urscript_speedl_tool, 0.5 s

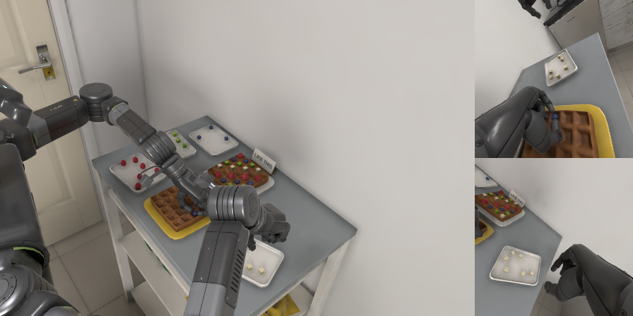R 88 654 515, -1 100 0, 74 0 67, 12, tips 15 27 125, 15 66 126, 6 44 74, -10 40 66, -22 39 60. L -69 798 716, 3 100 -1, -94 3 34, 6, tips 17 -31 106, 18 -61 108, 7 -43 70, -10 -40 62, -22 -40 56. Base. Camera 827, 4 63 77, 100 -6 0

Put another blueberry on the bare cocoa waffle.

speedl(in_tool([0.000, 0.000, 0.000, 0.00, 0.00, 0.00]), a=5) # right
rq_move(222) # right
set_thumb([0.000, 0.000, 0.000]) # right
set_index([0.000, 0.000, 0.000]) # right
set_middle([0.000, 0.000, 0.000]) # right
set_ring([0.000, 0.000, 0.000]) # right
set_little([0.000, 0.000, 0.000]) # right
speedl(in_tool([-0.102, 0.041, -0.029, -0.05, 0.01, -0.06]), a=5) # left
rq_move(229) # left
set_thumb([0.000, 0.000, 0.000]) # left
set_index([-0.001, -0.006, -0.002]) # left
set_middle([0.000, 0.000, 0.009]) # left
set_ring([0.000, 0.000, 0.006]) # left
set_little([-0.001, 0.000, 0.004]) # left
set_base([0.000, 0.000, 0.000])
